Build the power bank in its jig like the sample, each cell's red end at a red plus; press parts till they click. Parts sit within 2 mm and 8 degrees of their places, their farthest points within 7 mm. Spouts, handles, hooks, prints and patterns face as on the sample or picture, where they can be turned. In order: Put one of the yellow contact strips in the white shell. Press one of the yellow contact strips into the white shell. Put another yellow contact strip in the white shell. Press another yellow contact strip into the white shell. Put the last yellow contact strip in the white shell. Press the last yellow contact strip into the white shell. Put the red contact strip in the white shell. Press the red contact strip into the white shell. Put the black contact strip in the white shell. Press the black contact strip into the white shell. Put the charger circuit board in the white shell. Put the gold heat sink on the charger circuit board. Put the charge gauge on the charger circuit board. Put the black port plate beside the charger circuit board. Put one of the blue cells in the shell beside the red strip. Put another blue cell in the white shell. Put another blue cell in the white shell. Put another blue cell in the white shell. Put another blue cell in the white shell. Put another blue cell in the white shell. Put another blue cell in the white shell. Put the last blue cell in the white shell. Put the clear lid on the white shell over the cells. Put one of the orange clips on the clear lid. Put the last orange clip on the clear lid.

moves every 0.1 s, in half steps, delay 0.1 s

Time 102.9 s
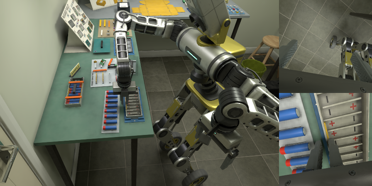C543 R485694440499600500599501511014e481612506 L559643339500600500454500589110e623621334

hold
hold
hold
R502510500
R500492502
R490470513e504478521
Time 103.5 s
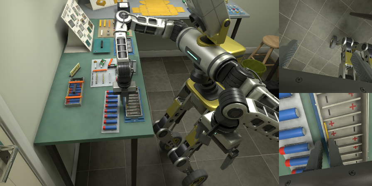C543 R485694440500600501599500511014e481612506 L559644339500600500454500589110e623621334

R480452530498498500500e507468543
R458468565
R438492595
R429502608500498500500
R429504608
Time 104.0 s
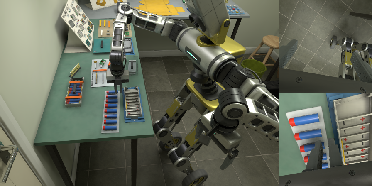C543 R472688459500600500599500512014e484610527 L559644339500600500454500589110e623621334

R429504608502498500500e528512584
R429504608502498500500e530510572
R429502608e531512564
R434502601500498500500e528512552
R448504578e520510535
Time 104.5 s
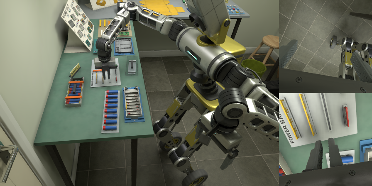C543 R453688489500600500599500514014e492613546 L559644339500600500454500589110e623621334

R466502552e512506520
R483500526
R495500507
hold
hold
hold
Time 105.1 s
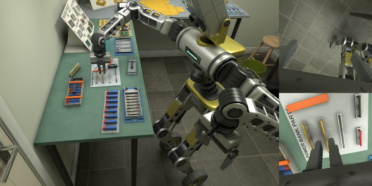C543 R449689496500600500599500514014e494614549 L559644339500600500454500589110e623621334

R500518500
R500534500
R500534502
R500522500
R500512500
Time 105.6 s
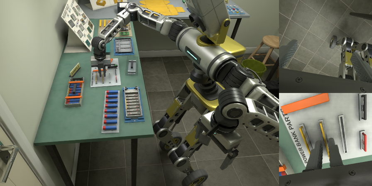C543 R449694496500600500599500514014e493616548 L559644339500600500454500589110e623621334

hold
hold
R500500500500500500486
hold
hold
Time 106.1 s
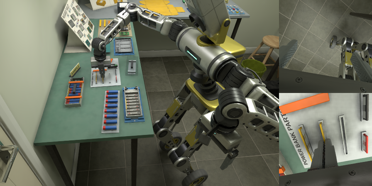C543 R449695496500600500599500514002e493616548 L559644339500600500454500589110e623621334

hold
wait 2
R500490500
R500476500
R502458498
R511446491
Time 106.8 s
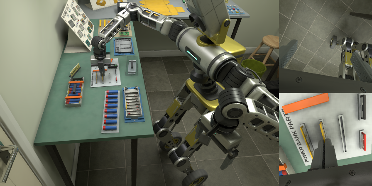C543 R449692496500600500599500514002e493616548 L559644339500600500454500589110e623621334

R538454470
R567472448e500482496
R583488431500502500500e494478485
R589498426
R591502428
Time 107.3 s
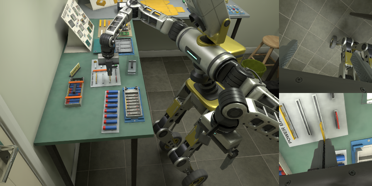C543 R464683484500600500599500513002e494611548 L559644339500600500454500589110e623621334

R591502428500502500500
R591504426
R591504426e472484430
R591508428498502498500e473486420
R587510432e476492417
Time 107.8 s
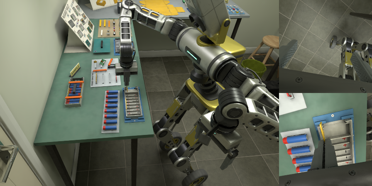C543 R489684464499600501599501512002e487607534 L559644339500600500454500589110e623621334

R569514446e483494425
R549516462500502500500e489498438
R527510479e494504467
hold
hold
